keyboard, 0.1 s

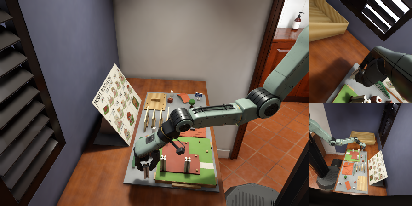R -43 714 576, -5 100 -1, -100 -5 -6, 5, tips 19 38 148, 21 72 150, 8 52 83, -13 48 73. Base. Camera 809, -1 57 82, 100 1 0

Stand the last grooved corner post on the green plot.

> d6 r18 w6 e1 x5 thumb 1 -1 1
